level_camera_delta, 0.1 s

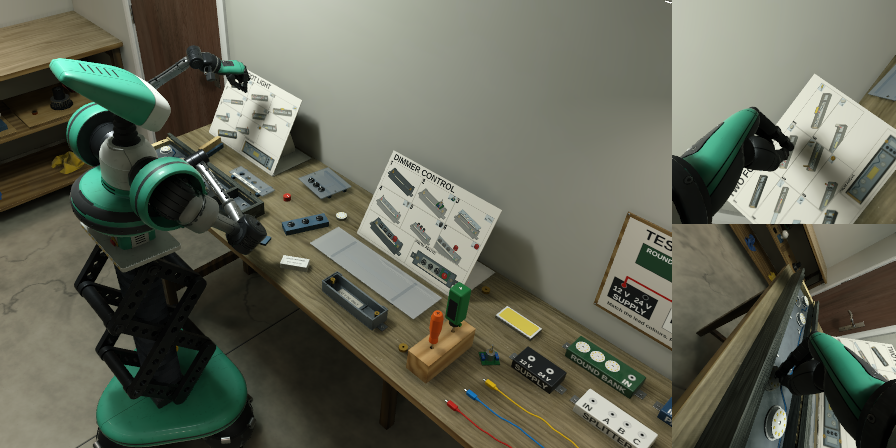R -457 1314 1864, 26 93 26, -64 -4 77, 0, tips 8 42 123, 18 46 124, 7 44 69, -10 41 62, -22 40 56. L -316 1069 2121, 24 93 26, -89 32 -32, 0, tips 10 -45 122, 21 -49 125, 6 -44 69, -10 -41 61, -22 -40 55. Base. Camera 2232, 1 62 78, 100 -2 0

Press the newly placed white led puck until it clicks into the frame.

R500500500500500500501t506499500i500506502m500500503r500500503l501499502 L500500500500500500501t502499500i500501500m500500500r500500500l501500501 B500500500
